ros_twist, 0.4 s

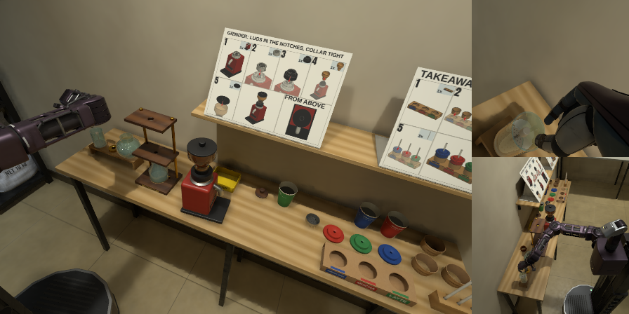R 612 -34 184, 0 1 -100, 100 6 0, 7, tips 13 25 105, 13 53 106, 5 37 62, -9 34 55, -18 33 50. Base. Camera -268 -785 867, 77 6 -64, 16 -98 10

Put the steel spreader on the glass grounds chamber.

twist: {linear: {x: -0.126, y: -0.046, z: 0.177}, angular: {x: 0.18, y: -0.05, z: 0.10}}
gripper: {position: 0.007}
thumb: {thumb_x: 0.000, thumb_y: 0.000, thumb_z: 0.000}
index: {index_x: 0.000, index_y: 0.000, index_z: 0.000}
middle: {middle_x: 0.000, middle_y: 0.000, middle_z: 0.000}
ring: {ring_x: 0.000, ring_y: 0.000, ring_z: 0.000}
little: {little_x: 0.000, little_y: 0.000, little_z: 0.000}
cmd_vel: {linear: {x: 0.000, y: 0.000}, angular: {z: 0.000}}
